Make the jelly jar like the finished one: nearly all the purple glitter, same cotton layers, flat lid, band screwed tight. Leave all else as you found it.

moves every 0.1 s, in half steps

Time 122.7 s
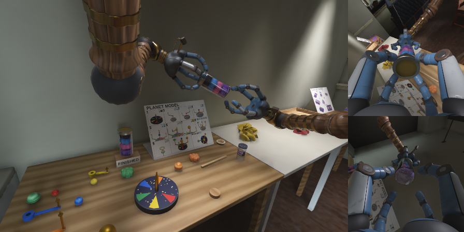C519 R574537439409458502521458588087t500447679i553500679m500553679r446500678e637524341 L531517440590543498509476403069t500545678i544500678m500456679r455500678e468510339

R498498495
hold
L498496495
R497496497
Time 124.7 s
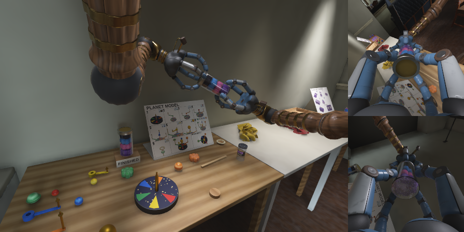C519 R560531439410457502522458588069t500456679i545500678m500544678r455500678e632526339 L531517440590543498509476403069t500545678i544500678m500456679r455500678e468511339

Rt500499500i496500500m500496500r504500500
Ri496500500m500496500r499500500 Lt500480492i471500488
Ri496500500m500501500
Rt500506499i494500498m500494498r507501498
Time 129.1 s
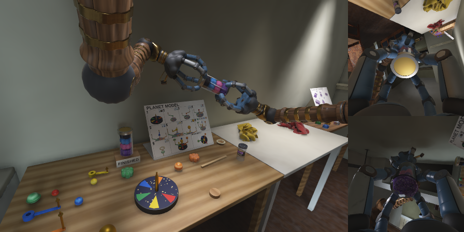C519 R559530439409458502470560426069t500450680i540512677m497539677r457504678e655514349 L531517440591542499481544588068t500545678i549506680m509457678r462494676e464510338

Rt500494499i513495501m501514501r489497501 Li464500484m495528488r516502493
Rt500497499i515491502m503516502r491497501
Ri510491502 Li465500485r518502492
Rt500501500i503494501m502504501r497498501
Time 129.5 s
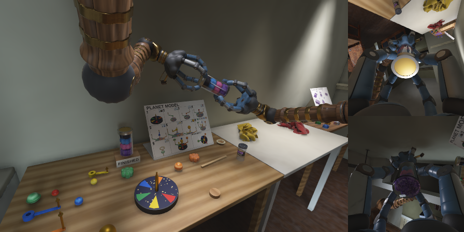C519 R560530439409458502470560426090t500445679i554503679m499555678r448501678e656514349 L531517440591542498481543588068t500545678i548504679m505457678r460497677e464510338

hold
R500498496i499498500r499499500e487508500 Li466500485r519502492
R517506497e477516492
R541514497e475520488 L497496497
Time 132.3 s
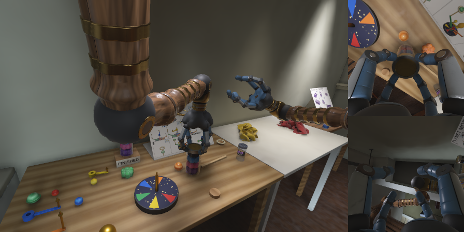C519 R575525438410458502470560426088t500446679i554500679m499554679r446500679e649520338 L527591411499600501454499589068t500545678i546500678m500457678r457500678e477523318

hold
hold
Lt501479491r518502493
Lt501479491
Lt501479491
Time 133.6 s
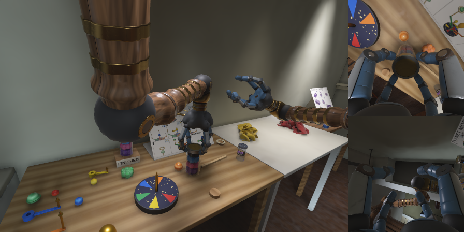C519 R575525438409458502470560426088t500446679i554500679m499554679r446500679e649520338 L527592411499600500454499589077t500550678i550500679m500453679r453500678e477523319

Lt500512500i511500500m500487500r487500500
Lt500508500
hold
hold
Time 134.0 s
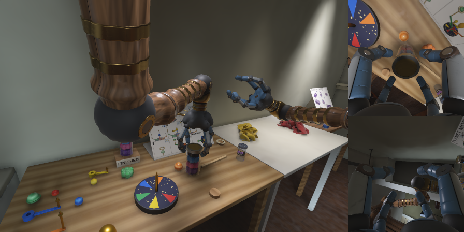C519 R575525438409458502470560426088t500446679i554500679m499554679r446500679e649520338 L527592411499600500454499589099t500559679i559500679m500441679r441500678e477523319

Lm500499500
hold
hold
L499484497
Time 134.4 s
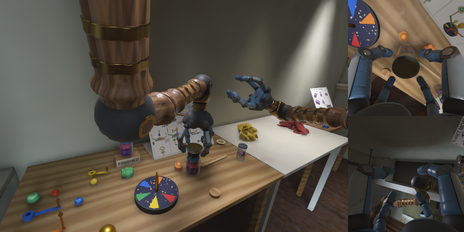C519 R575525438409458502470560426088t500446679i554500679m499554679r446500679e649520338 L527591411499600500454499589099t500559679i560500679m500440679r441500678e477523319

L499466497r499500501
L499448497
L497434497
L496428498
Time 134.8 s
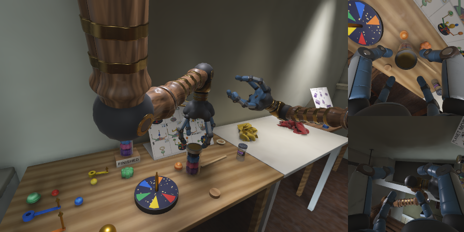C519 R575525438410457502470560426088t500446679i554500679m499554679r446500679e649520338 L527579411499600501454499589099t500559679i560500679m500440679r440500679e476522320

L498428499
L498438499
L499454497
L499472497
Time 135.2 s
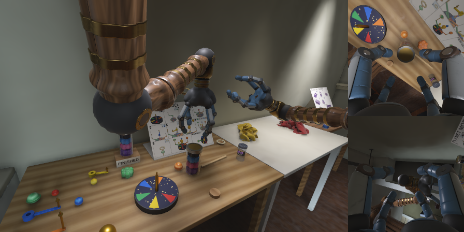C519 R575525438410458502470560426088t500446679i554500679m499554679r446500679e649520338 L527567411499600501454499589099t500559679i560500679m500440679r440500679e475521323

hold
hold
hold
hold
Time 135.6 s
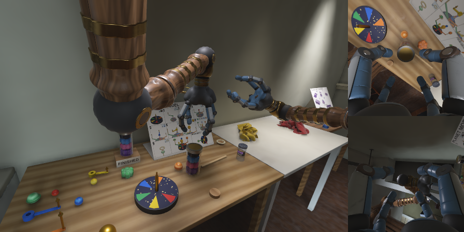C519 R575525438409458502470560426088t500446679i554500679m499554679r446500679e649520338 L527567411499600501454499589099t500559679i560500679m500440679r440500679e475520324

hold
hold
L499498497
hold
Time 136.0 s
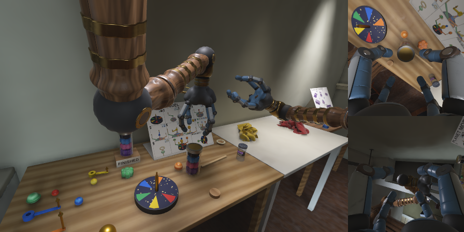C519 R575525438409458502470560426088t500446679i554500679m499554679r446500679e649520338 L527566411499600500454499589099t500559679i560500679m500440679r440500679e475520324

done
